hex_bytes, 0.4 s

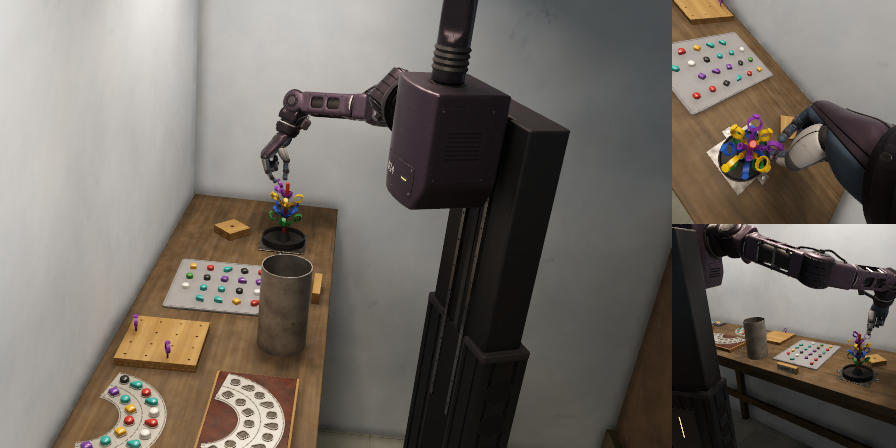R -80 712 1872, 30 95 -11, -92 26 -29, 6, tips 13 26 105, 13 53 105, 6 37 62, -8 34 55, -18 33 49. Base. Camera 1740, 4 41 91, 100 -10 0

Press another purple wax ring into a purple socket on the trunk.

A449967846EA717984EC68008008008008008008008008008007F2807800800800800800800
